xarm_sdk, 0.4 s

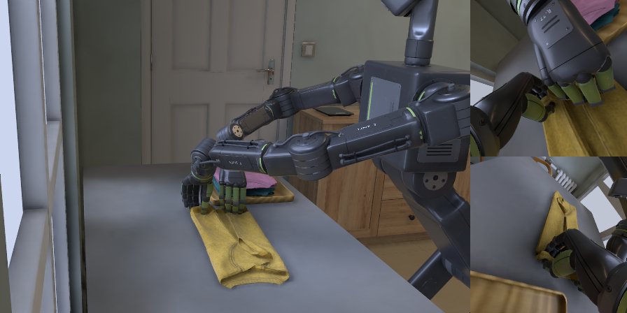R 429 -157 795, 0 7 -100, 7 100 7, 9, tips 16 38 122, 21 61 124, 4 63 124, -13 62 121, -27 64 110. L 530 -156 794, -1 -1 -100, -9 100 -1, 11, tips 16 -38 121, 21 -62 123, 4 -65 124, -13 -64 122, -28 -66 109. Base. Camera 705 1187 1331, -18 -95 -27, -98 18 4
right.set_servo_cartesian([429.2, -156.6, 795.0, 176.1, -0.3, 176.2])
right.set_gripper_position(82)
right.move_thumb(15.8, 37.9, 121.6)
right.move_index(20.7, 61.4, 123.8)
right.move_middle(3.9, 63.1, 123.7)
right.move_ring(-12.5, 61.9, 121.2)
right.move_little(-27.4, 63.8, 109.6)
left.set_servo_cartesian([529.9, -156.4, 794.4, -179.5, -0.5, -174.9])
left.set_gripper_position(97)
left.move_thumb(16.0, -37.7, 121.0)
left.move_index(21.1, -61.9, 123.5)
left.move_middle(4.1, -65.4, 124.1)
left.move_ring(-12.7, -64.0, 121.9)
left.move_little(-27.8, -65.6, 109.5)
base.move(0.0, 0.0, 0.0)

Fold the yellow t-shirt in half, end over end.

right.set_servo_cartesian([428.5, -153.9, 793.2, 176.2, -0.5, 176.2])
right.set_gripper_position(0)
right.move_thumb(16.7, 44.2, 120.1)
right.move_index(20.8, 56.0, 123.0)
right.move_middle(3.9, 59.8, 124.1)
right.move_ring(-12.5, 58.3, 121.2)
right.move_little(-27.5, 60.1, 109.6)
left.set_servo_cartesian([530.3, -153.0, 792.9, -179.5, -0.6, -174.8])
left.set_gripper_position(26)
left.move_thumb(15.9, -42.0, 121.0)
left.move_index(20.2, -57.3, 123.8)
left.move_middle(4.1, -61.0, 124.2)
left.move_ring(-12.7, -60.2, 122.0)
left.move_little(-27.9, -61.2, 109.5)
